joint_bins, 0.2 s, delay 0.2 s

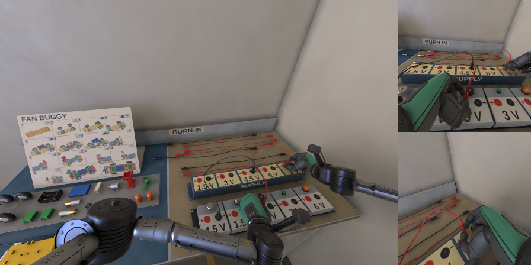R joints 80 81 -106 105 6 -27 143, 552 -378 69, 50 45 -74, 71 -70 5, 1, tips 18 35 107, 19 57 109, 7 45 62, -10 43 56, -22 42 51. L joints 55 -1 -98 97 -7 -86 142, 379 -217 46, 33 -58 -74, -90 -42 -7, 1, tips 18 -35 107, 19 -57 109, 6 -45 63, -10 -44 55, -23 -42 50. Torso joints 272. Base. Head 0 31. Camera 132 0 542, 81 0 -59, 0 -100 0

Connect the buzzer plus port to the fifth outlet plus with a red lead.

124 126 129 126 120 128 135 0 127 125 131 127 131 131 128 128 128 128 128 128 128 128 127 127 128 127 126 126 131 130 0 128 128 128 128 128 128 128 128 128 128 128 128 128 128 128 128 128 128 128 128 128
